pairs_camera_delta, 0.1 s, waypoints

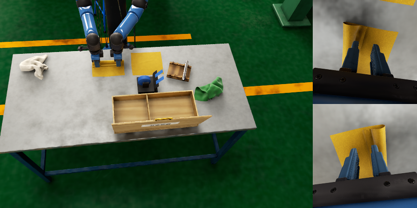R -381 -263 1716, -8 48 88, -11 -88 47, 27. L -247 -270 1731, -8 48 88, 11 88 -47, 26. Base. Camera 2312, 8 -48 -88

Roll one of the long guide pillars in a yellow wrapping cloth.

R: position x=+22 y=-3 z=+4 rotation rx=-0.2 ry=+0.0 rz=-0.2 | L: position x=+23 y=-4 z=+5 rotation rx=-0.1 ry=+0.5 rz=+0.0 | base forward=+1 left=-21 turn_left=+0.1
